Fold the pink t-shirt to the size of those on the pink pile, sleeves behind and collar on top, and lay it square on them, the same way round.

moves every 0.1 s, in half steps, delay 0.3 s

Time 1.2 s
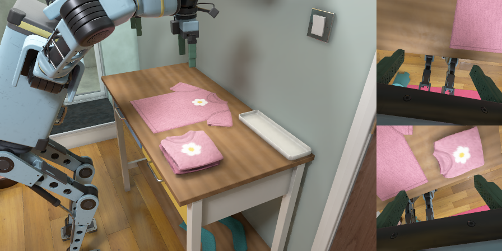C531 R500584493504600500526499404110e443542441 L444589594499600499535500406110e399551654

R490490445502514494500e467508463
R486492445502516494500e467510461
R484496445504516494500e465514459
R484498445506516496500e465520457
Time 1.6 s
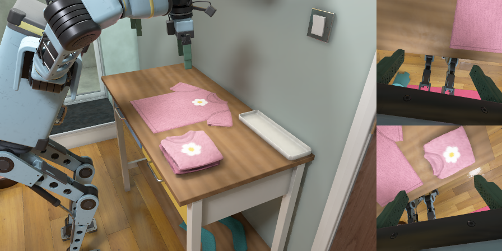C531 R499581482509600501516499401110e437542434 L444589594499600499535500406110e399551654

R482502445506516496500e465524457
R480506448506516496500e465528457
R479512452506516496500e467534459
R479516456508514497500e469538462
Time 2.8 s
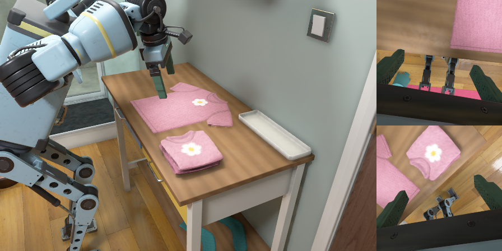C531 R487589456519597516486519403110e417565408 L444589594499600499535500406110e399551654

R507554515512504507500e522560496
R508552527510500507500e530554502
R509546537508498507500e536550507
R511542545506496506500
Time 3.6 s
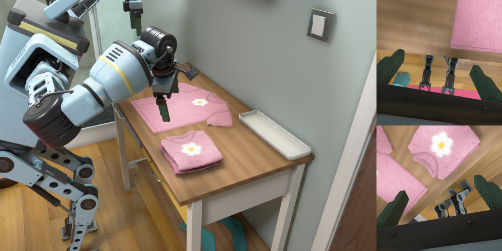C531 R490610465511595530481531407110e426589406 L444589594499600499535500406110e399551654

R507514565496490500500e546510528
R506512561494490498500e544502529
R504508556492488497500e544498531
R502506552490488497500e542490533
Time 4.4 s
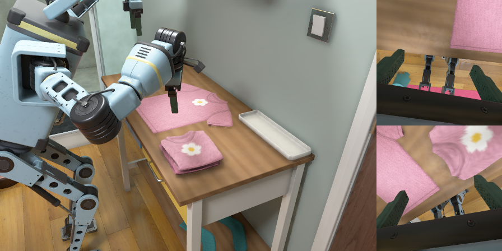C531 R492617490507597524496524403110e446595419 L444589594500600499535500406110e398551654

R502504528488492495500e522480524
R504502522488494495500e520478524
R505500518488494495500e520480526
R503498516488496495500e517480519
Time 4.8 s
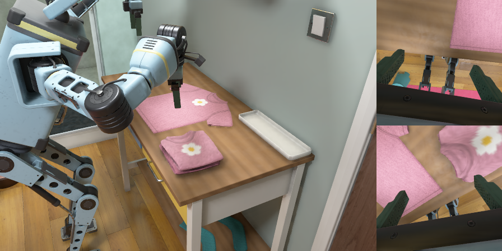C531 R493618498508598516502515401110e453592425 L444589594499600499535500406110e398551654

R503498514490496495500e515482517
R503498510492496495500e509484515 Le500498498
R501498508492498497500e507484513
R502500506494498498500e505490508
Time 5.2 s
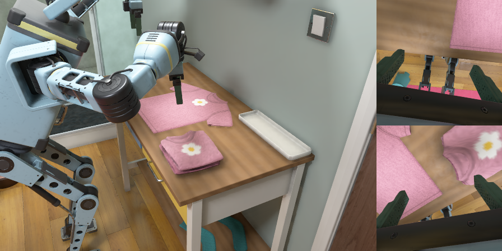C531 R494618502511599507506506400110e457587430 L444589594499600499535500406110e398551654

R502498506496498498500e504490506
hold
R500500500498500498500
hold
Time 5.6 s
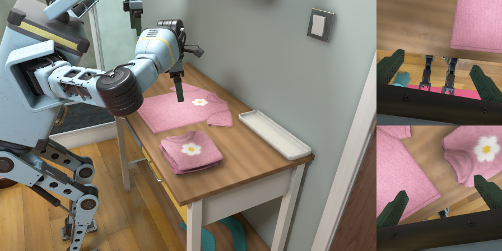C531 R495618504513599502509501400110e459584433 L444589594499600499535500406110e398551653

R500500500
hold
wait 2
B500497503
B501492508
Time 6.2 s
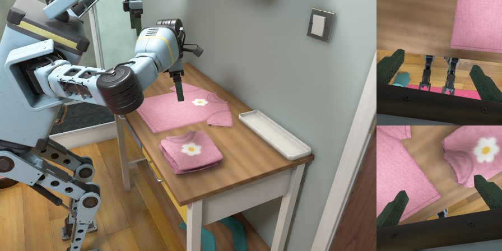C531 R494618504514599501509500400110e460583434 L444589594499600499535500406110e398550654

B502487513
B503483517
B503479521
B504476525
B505472529
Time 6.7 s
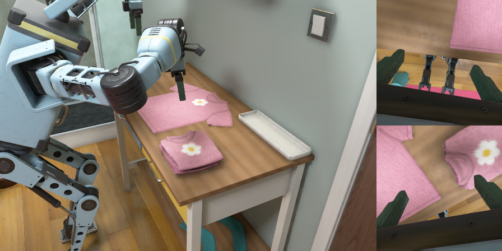C531 R496618504514599501511500401110e463583434 L444589594500600499537499407110e397550652

B505470531
B505467533
B506465536
B506464537
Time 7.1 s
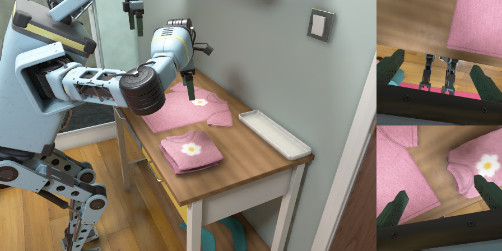C531 R504618506514599502518500402110e476583433 L445589591500600499544499410110e394550645

B506464538
B506464538
B507464538
B506464537
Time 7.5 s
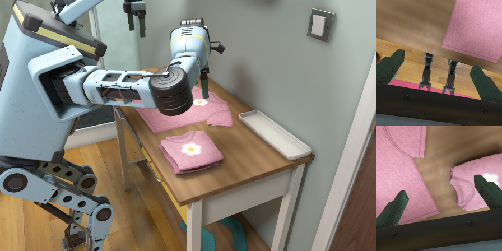C531 R514618509514599504529500404110e494583433 L446589587500600499553500415110e389550636

B506465535
B505468533
B505471530
B504474527
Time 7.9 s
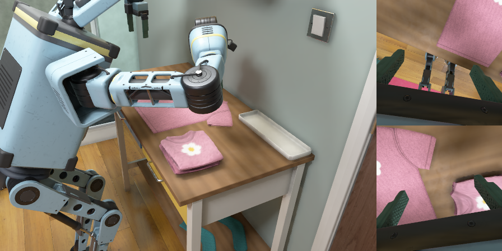C531 R524618514513599506540500408110e513583436 L448589584500600499563500422110e386550625

B504476524
B503480520
B502484516
B502489512
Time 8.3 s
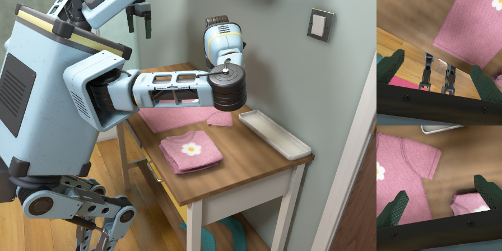C531 R533618518513599507548500412110e529583440 L450589581500600499570500428110e384550616

B501494507
hold
hold
hold
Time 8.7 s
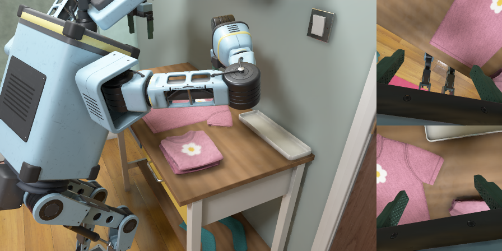C531 R537618521512599508553500415110e537583443 L451589579500600499573500432110e384550611

hold
hold
R498500506 L500504498500502500500
R495500516500500498495 L498506496500504500495
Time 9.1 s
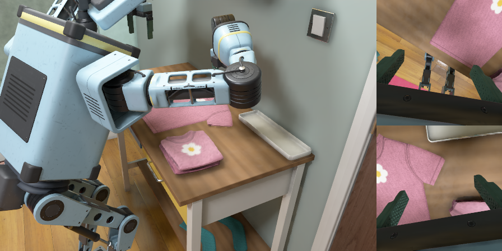C531 R537618521512599508553500415110e538583443 L451589579500600499573500432110e383550611

R492502529502502498500 L497512492500506500500
R489502541502502498495 L495520488500510500491
R486504551502502496500 L495528486500512500500
R483508561502504496495 L495532484500514500494
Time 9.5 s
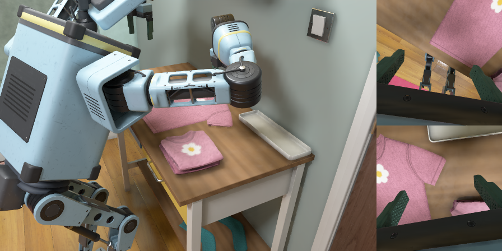C531 R536618523513599508553500415105e538583445 L451590579500600499572500431109e383551611

R483510565502504496500 L493536481500514500500
R483512567502502496494 L493540481500514500494
R483516567502502496500e493492566 L493542481500514500500
R483518567502504496495 L493542481500514500495
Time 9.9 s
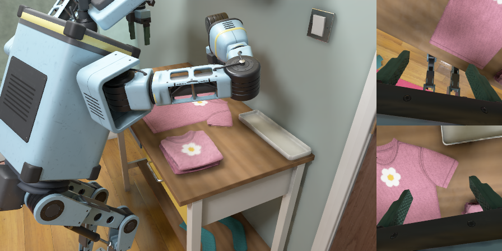C531 R534619534515598509551500414095e539582455 L450596576500600499566500425094e384553612

R485520565504504494500 L495544482500512500500e506512504
R485524563504502496495 L495548484500510500495
R487526563502502496500 L495548484500510500500
R487526563502502496495 L497550484500510498494
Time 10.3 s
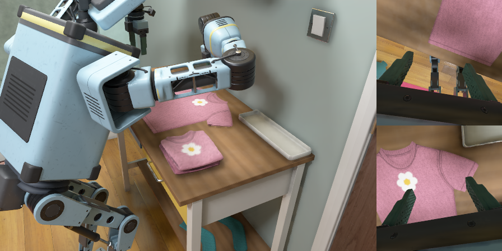C531 R530622549518598510549500413084e537581469 L448605571499600500558500418083e385557614

R485528561 L497552486500508498500
R488528559502500498495 L495552486500506500495
R488530559502500498500 L497552486500506500500
R490532557502502498494 L497554486500506500495e514518503
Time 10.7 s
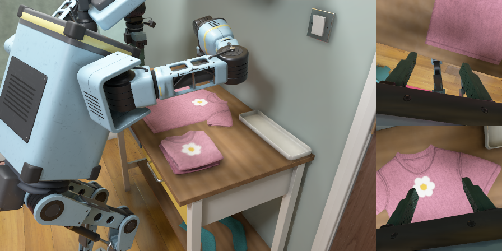C531 R527628563521597511547500412074e534584483 L448615568500600500551500414072e388561615

R490534557 L497554486e516518501
R490534557502500498495 L497554486500502500496e516524503
R490536555 L499558488e516526503
R490536555500500500496 L499558488500502500496
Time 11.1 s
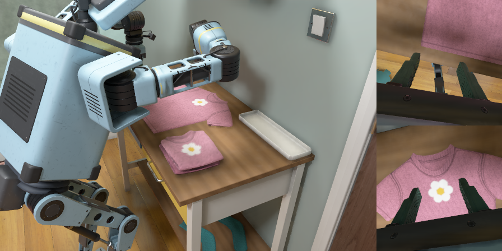C531 R524634576522597511546500411063e530587495 L447627565500600500547500412062e391566616

R492540552 L499558490
R494544548500500498497 L499558492500500498497
R497544540e470516532 L499552492
R496538532 L499544492
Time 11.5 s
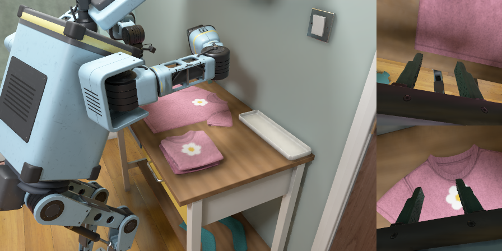C531 R522642588522597511546500411054e523591506 L446640562499600500546501411054e395571616

R498526522502500500500 L500530496
R499518514 L500520498
R500508506
L500502500
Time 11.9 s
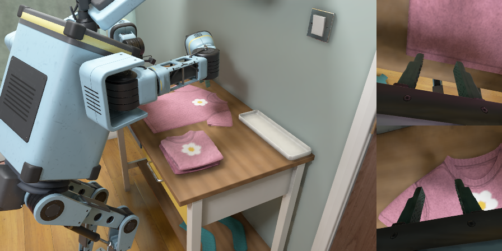C531 R521651597523597511546499411051e516595514 L446651560500600501546500411051e398578617

R500500500
hold
hold
R500502500 L500504500
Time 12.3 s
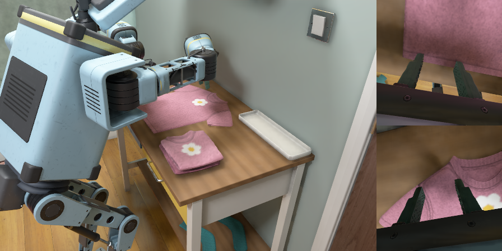C531 R521654599523597512546500411051e514597516 L446654560500600500546500411051e399579617

R500506500 L500508500
R500512500 L500514500
R500518500 L500518500
R502520500 L500520500
R502520500 L500520500
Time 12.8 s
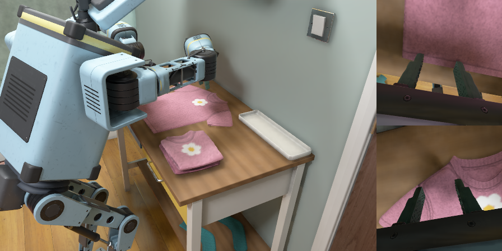C531 R521655599523597512546500411051e514597516 L446655560500600500546500411051e399580617

R500518500 L500520500
R500518500 L500520500e506506496
R500514500 L500514500
R500510500 L500510498
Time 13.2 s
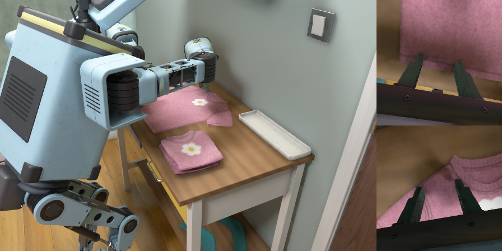C531 R521659599523597512546500411051e514599516 L446659560500600501546500411051e400583617

R500506500500500500497 L500506498498500500497
R500504500500500500496
hold
R500504500500500500503
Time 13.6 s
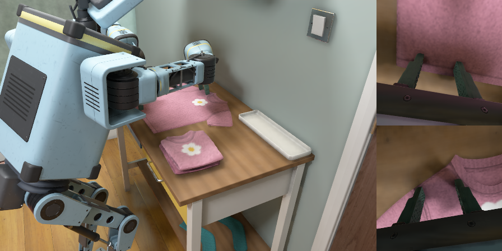C531 R521661599523597512546500411051e513600516 L446662560500600501546500411051e400584617

hold
hold
L500504502500500500503
hold
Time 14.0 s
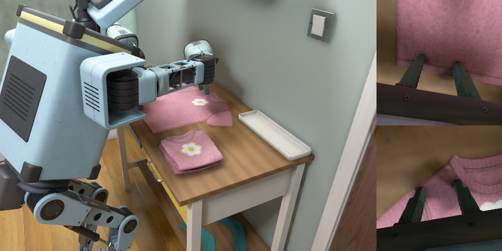C531 R521661599523597512546500411050e513600516 L446662560500600500546500411048e400584617

hold
R502504498500500500493 L500504498500500502490
R502504496500500500490 L502504496
R504504494 L502504494500500500494
